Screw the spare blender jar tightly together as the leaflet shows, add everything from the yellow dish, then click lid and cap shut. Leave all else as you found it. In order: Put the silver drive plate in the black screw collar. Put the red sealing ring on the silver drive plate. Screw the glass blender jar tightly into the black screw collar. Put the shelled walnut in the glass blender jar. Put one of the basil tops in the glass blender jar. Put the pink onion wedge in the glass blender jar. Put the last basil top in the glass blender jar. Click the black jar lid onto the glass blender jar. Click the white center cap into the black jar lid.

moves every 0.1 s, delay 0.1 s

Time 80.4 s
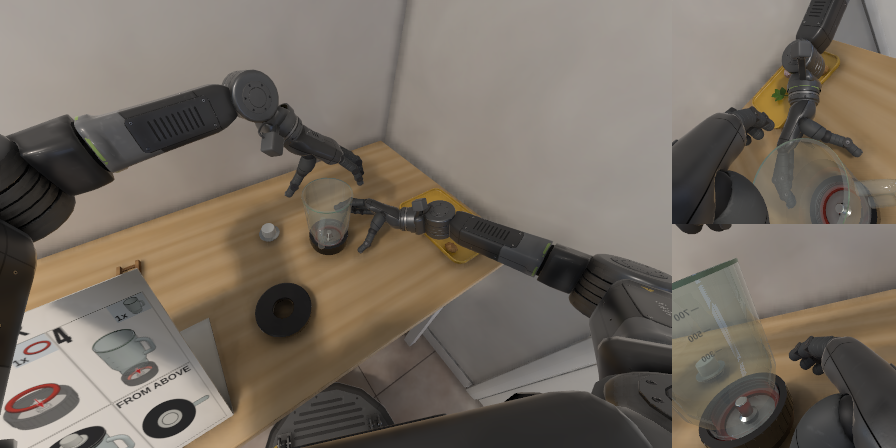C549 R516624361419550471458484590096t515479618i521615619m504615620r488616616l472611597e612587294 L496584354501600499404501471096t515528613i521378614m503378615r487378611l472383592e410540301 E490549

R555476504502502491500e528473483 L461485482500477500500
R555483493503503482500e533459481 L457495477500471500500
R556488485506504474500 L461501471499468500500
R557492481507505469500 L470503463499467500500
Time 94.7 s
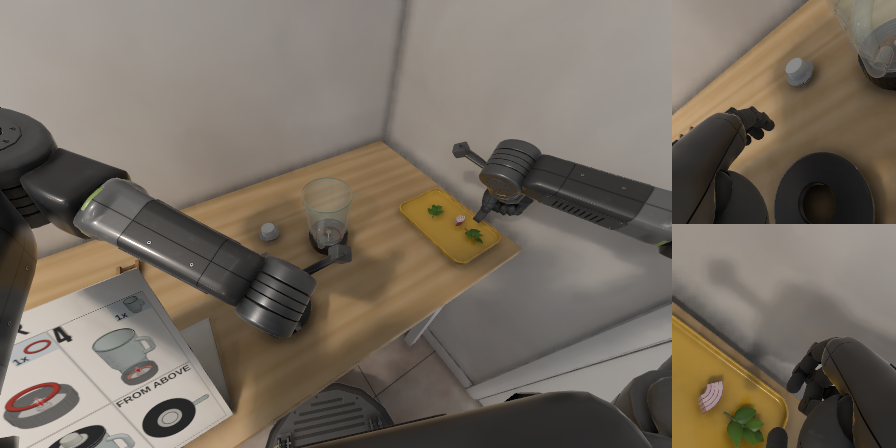C549 R595612359500600500583500557021t517522607i517571608m506544574r490540566l478539559e628559287 L474614309500600500557500418096t515528613i521378614m504378615r487378611l472383592e418538305 E490549

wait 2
Rt500500501i500501502m500500501
Rt501495508i500508510m500501512
Rt502483516i501521516m499514535
Rt500473515i505528513m499537546
Rt499473507i506520506m501557535
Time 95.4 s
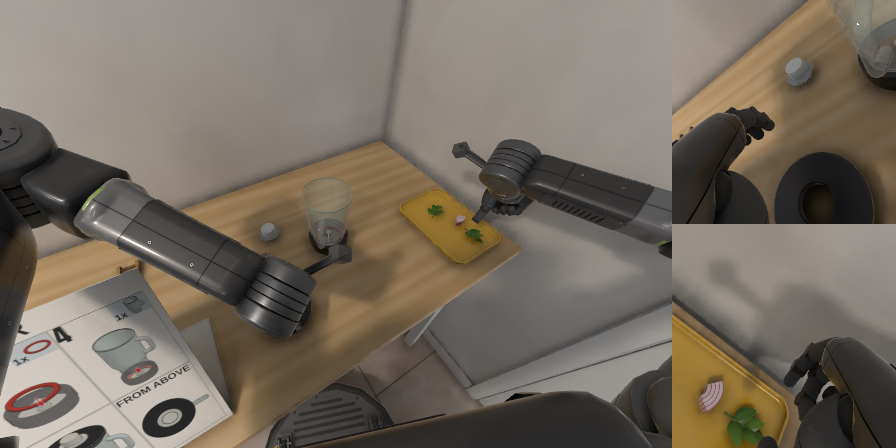C549 R595612359500600500582500557056t518505623i518595625m505558611r490540566l478539559e628559287 L474614309500600500557500418096t515528613i521378614m504378615r487378611l472383592e418538305 E490549

Rt498483501i505507501m501542514
Rt498493499i503504499m501526501
Rt498498499
hold
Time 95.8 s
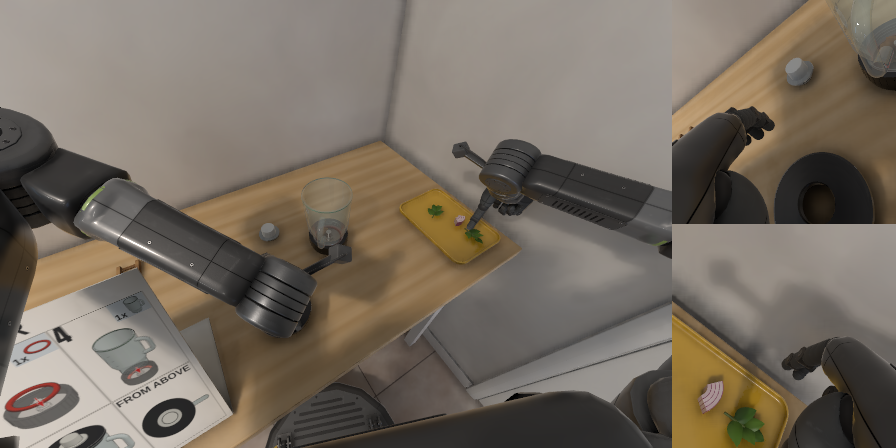C549 R595612359500600500582500557096t516489623i523605625m506604625r490540566l478539559e628559287 L474614309500600500557500418096t515528613i521378614m504378615r487378611l472383592e418538305 E490549

R499503500500502500500t499506501i500493501m500491500
R498511499500504500500t500511501i500488501m500487500
R498519499500506500500t500516501i500488500m500487500
R499524499501507500500t500513500i500489499m500488500
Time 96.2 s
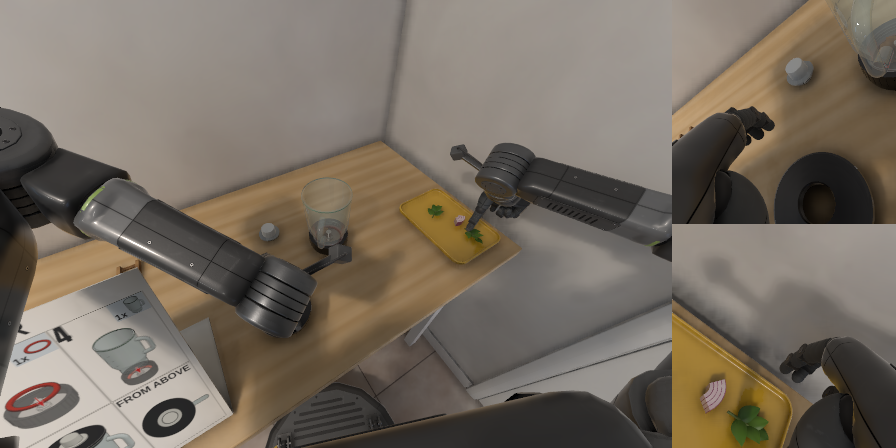C549 R595617359500600500585500552078t515500624i523593625m506593625r490540566l478539559e627560288 L474614309500600500557500418096t515528613i521378614m504378615r487378611l472383592e418538305 E490549

R499526500501506500500t500502500i500499500m500498500
R499525499t500507500i500496500m500495500r500500499l501500499
R500519499500501500500t500505500i500496500m500498500r500500501l501500501
R499514499i500495500m500496500r500500501
